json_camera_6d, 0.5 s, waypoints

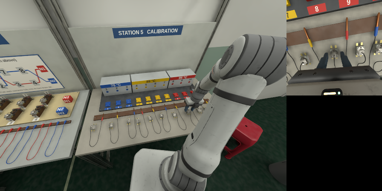R 349 108 730, -1 69 72, 100 -6 7, 40. Base. Head 5 46. Camera 637, 0 -69 -72
{"arm": {"position": [0.349, 0.108, 0.730], "rotation": [-0.094, -0.722, 0.686, 0.996, -0.064, 0.069], "gripper": 0.040}, "base": [0.000, 0.000, 0.000], "head": [0.089, 0.808]}

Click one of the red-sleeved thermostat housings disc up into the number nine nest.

{"arm": {"position": [0.349, 0.116, 0.739], "rotation": [-0.094, -0.722, 0.686, 0.996, -0.065, 0.068], "gripper": 0.014}, "base": [0.000, 0.000, 0.000], "head": [0.089, 0.808]}
